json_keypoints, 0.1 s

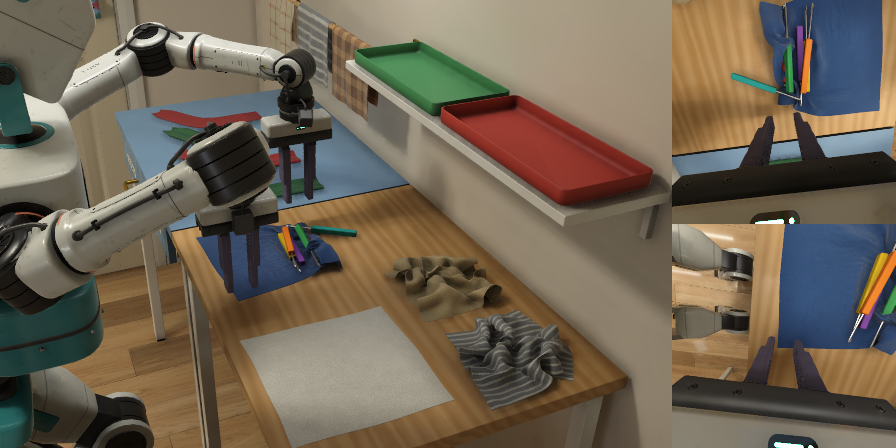R 373 -70 811, 0 3 -100, 100 0 0, 32. L 553 126 851, 0 0 -100, -100 0 0, 34. Base. Camera 96 -1138 1554, 34 80 -50, 92 -39 0
{"right": {"points": [372.8, -73.9, 931.0, 346.9, -70.0, 811.0, 398.9, -70.2, 811.1]}, "left": {"points": [552.8, 125.7, 971.1, 525.4, 125.6, 851.1, 579.7, 125.8, 851.0]}, "base": [0.0, 0.0, 0.000]}

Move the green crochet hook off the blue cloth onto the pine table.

{"right": {"points": [381.1, -85.0, 943.5, 358.1, -73.2, 824.1, 404.1, -73.3, 824.1]}, "left": {"points": [551.7, 122.7, 970.2, 527.3, 122.7, 850.3, 575.5, 122.9, 850.2]}, "base": [-0.1, 0.0, 0.000]}
